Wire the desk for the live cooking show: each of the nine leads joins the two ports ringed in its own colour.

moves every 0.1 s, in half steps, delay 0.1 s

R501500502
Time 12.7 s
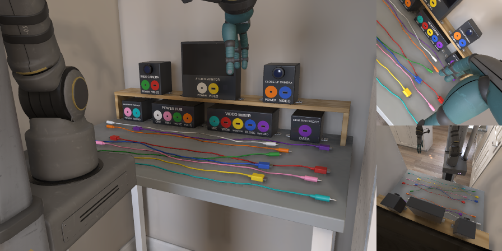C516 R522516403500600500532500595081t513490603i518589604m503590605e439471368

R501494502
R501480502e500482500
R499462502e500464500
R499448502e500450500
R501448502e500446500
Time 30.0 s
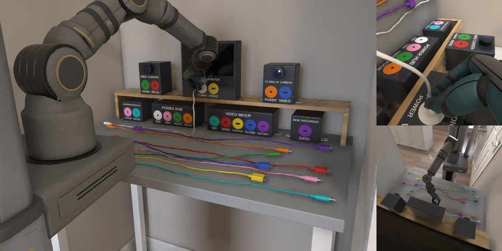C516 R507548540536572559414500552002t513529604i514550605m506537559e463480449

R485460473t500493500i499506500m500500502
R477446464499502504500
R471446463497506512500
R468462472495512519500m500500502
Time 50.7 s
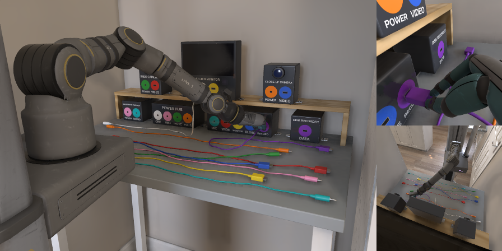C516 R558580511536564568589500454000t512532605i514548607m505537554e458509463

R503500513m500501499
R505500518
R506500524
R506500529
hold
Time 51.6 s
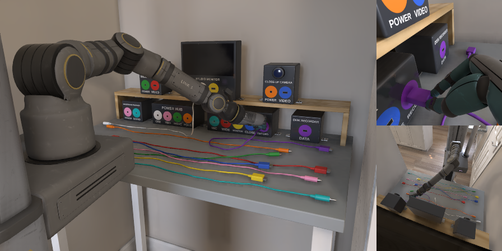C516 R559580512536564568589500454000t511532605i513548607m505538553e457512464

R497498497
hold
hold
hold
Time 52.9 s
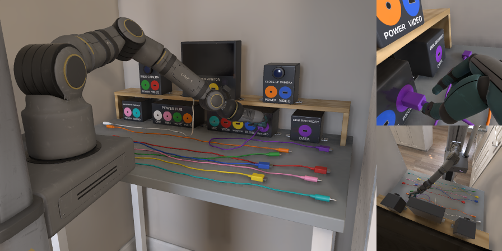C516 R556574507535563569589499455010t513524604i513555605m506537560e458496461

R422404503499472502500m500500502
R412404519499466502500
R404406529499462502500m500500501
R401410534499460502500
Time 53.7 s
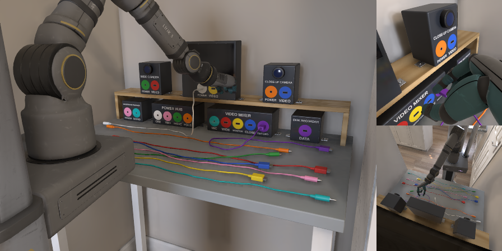C516 R525546514506563577600501491010t513524605i513555605m506537562e452465439

R381476554499454502500
R377486559499454502500
R377494561501454502500
R376498563501454502500e502498494
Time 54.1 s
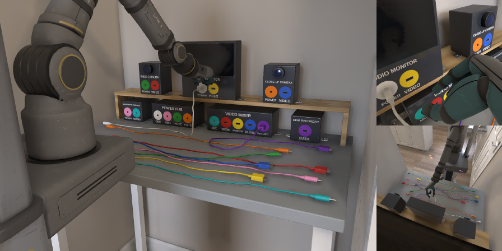C516 R504542523486564576599502517010t513524605i513555605m506537562e451461434

R376498563501452502500e504502501
R374500562499452502500
R374502562499454502500
R376506563501454502500
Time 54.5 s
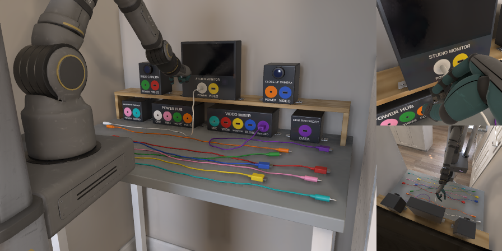C516 R483541533466563569590502543010t513524605i513555605m506537562e452462435

R381516560501456502500
R386526557501458502500
R389542554499460502500
R394556551499462502500
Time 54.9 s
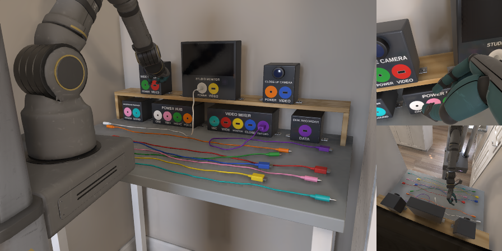C516 R462544543449563559577503564010t513524605i513555605m506537562e455466440

R399570548501464502500
R405582544501468502500
R407594542501470502500
R412600540499470502500
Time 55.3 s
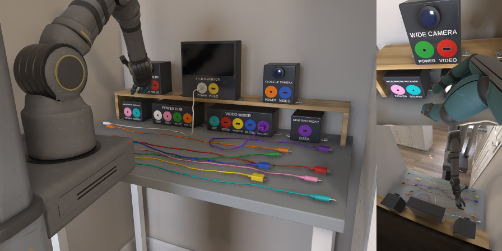C516 R445556550437562547562504578010t513524605i513555605m506537562e458478450

R421606536499474502500e502596561
R436604530499478502500e495596553
R455590519502486501500e491580541
R479570509e495560526
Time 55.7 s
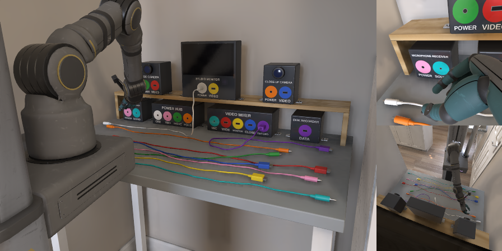C516 R431574556430562537550505587010t513524605i513555605m506537562e458493460

R493542502e496534513
R500524500500500500500e498518506
Re497508503
hold
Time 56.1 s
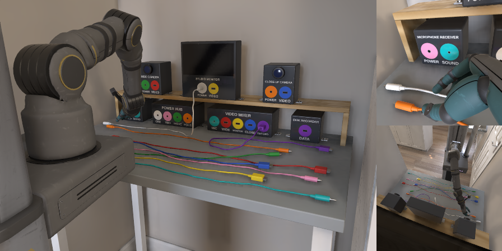C516 R429581557430561536548504588010t513524605i513555605m506537562e458498461

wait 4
R502498499
hold
hold
R480514511500498500500
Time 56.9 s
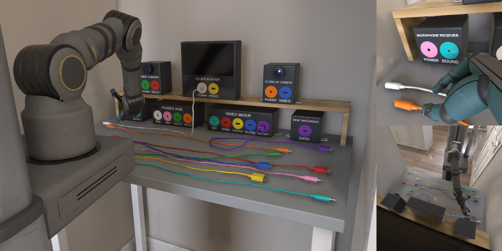C516 R430581557430562536548504587010t513524605i513555605m506537562e457498461

R463530521500496500500
R454540524
R461538522
R473526513
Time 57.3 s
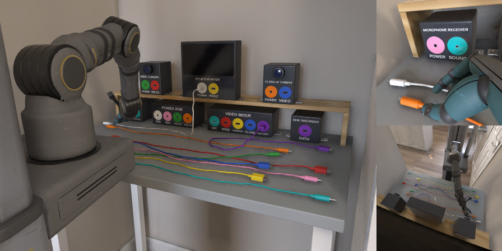C516 R425585559429562535547504588010t513524605i513555605m506537562e455503463

R485516508
R495508503
hold
hold
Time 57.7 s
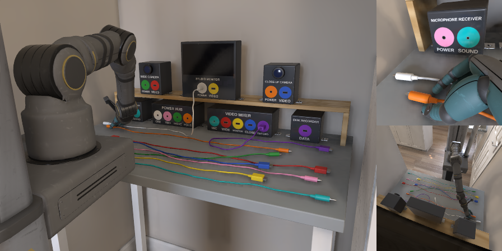C516 R421589561429562535547504588010t513524605i513555605m506537562e453507465

hold
Ri499500500
hold
R500502500
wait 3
Rt500505500i500495500
hold
R499502498t500505500i500495500
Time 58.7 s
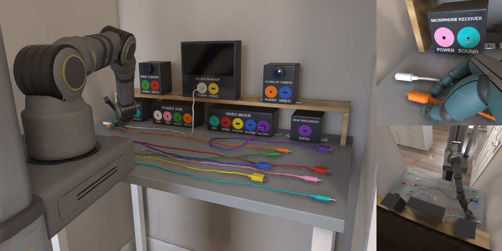C516 R421589561429561535547504588007t513526605i513554606m506537562e452507465

Rt500505500i501494500
Rt500505500i501494500
Rt500505500i501494500
Rt500504498i500496498
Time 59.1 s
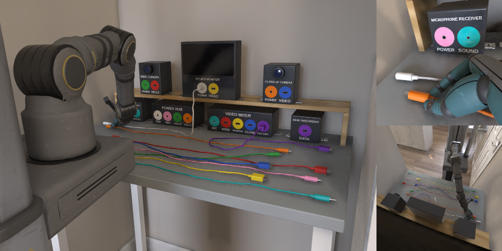C516 R421589561429561535547504588000t513530605i514549606m506537562e452507465

Rt500507497i501493497m500500498
R500500500m500500497
R501494498t500510497i501490497
R502486501m500500497
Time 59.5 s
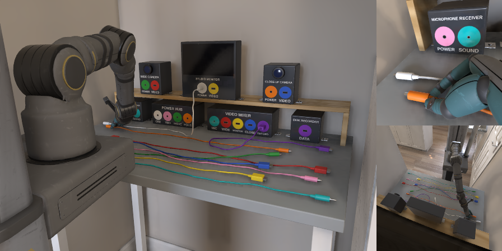C516 R421589561429562535547504588000t513531604i514547605m506537560e452507465

R502474501t500507498i501493498
R502468501t501505499i501495498m500500497
R500470500
R501476498m500500499
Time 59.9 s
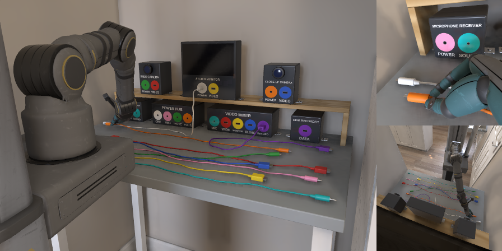C516 R421585561429562535547504588000t512531605i514547605m506537556e453504464

R500482500
hold
hold
hold
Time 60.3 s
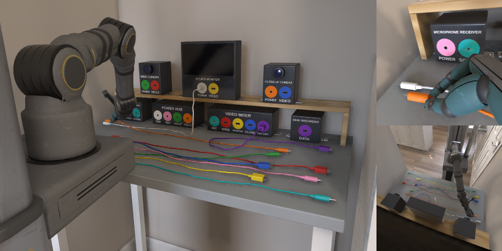C516 R421583561429562535547504588000t512531605i514547605m506537556e453502464

hold
R519472491503512503500
R536446483506528508500
R552426477510540509500
R559422475510546509500
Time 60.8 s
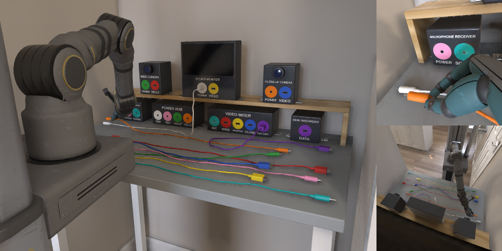C516 R424578560431559542554504584000t512531605i514547605m506537556e450494462

R563424474510546507500
R566428473510546507500
R569434470509548507500t502507498i501494499
R569440468507548504500t502508497i501493498
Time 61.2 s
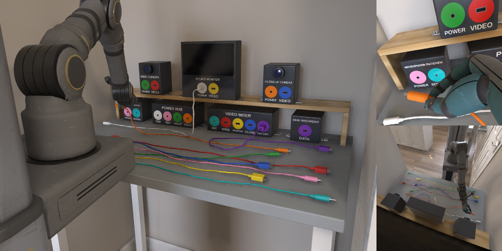C516 R433567557440554560572502570000t512531605i514547605m506537556e446484459

R572448464504548501500m500500499
R577454462504548501500i501492497e462456473
R580458460502548501500m500500498
R580460460502548499500
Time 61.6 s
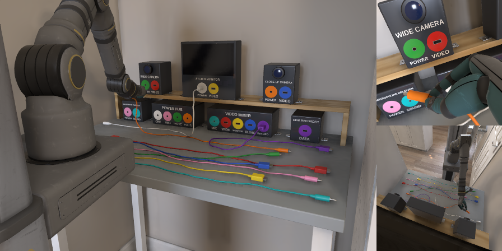C516 R448557551461550577590502545000t513532604i513547606m506537555e439473452

R581462463501548498500
R581462463501548498500
R581462463502548499500
R579464462502548499500
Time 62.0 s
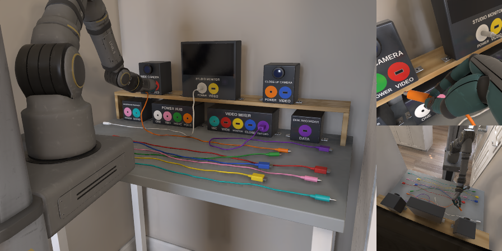C516 R460551546481550584598501522000t513532604i513547606m506537554e436470449

R576472465500548500500
R573486469500546500500
R565508477498544501500
R557534481496544501500t500506498i501494498
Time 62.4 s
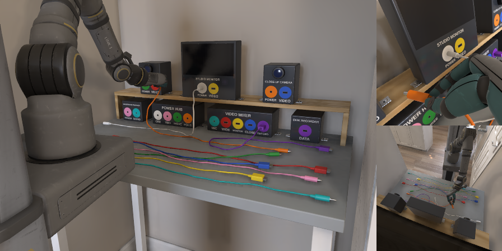C516 R475546539507549587600500492000t514532604i513547606m506537554e434469448

R546562490493540502500t500505499i501496499m500500501
R537588496491538502500m500500502
R531610502491536504500
R526622505489536503500
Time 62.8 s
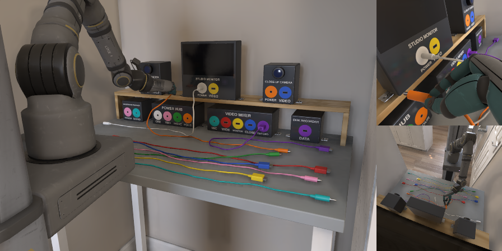C516 R483554538524552582596501472000t513532605i514547606m506537555e433475454

R523620513489532503500
R524608519491526504500
R523578523495516503500
R520546524498508501500
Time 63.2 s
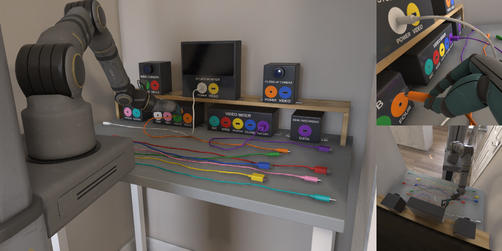C516 R487574539538557573589500454000t514532605i514548606m506537556e435492464

R515522521
hold
R505502505
R503500503
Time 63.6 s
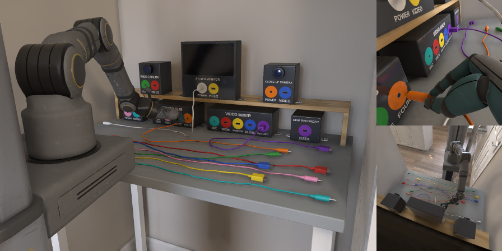C516 R490580543540558571587500451000t513532605i514548606m506537556e438501466

hold
hold
hold
hold
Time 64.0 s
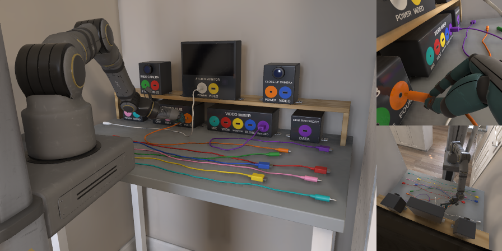C516 R490581543540558571587500451000t513532605i514548606m506537556e438501466

R501498504498500501500
R502500509
R503500511497500503500
R506500510498500501500
R505498512
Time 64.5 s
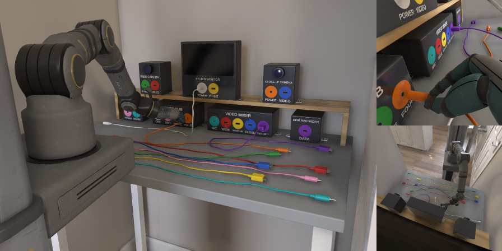C516 R490581545540560570587500451000t513532605i514548606m506537556e439502467

R507498512
hold
Ri501494498m500500501
Rt502505498i501493497
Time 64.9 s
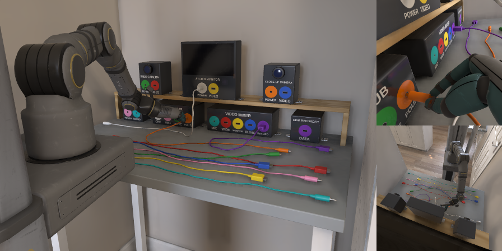C516 R491580546540560569587499451000t512532605i514548606m506537556e439504467

Rt502506498i501492497m500500499
Rt502507498i501492497
hold
R504500507
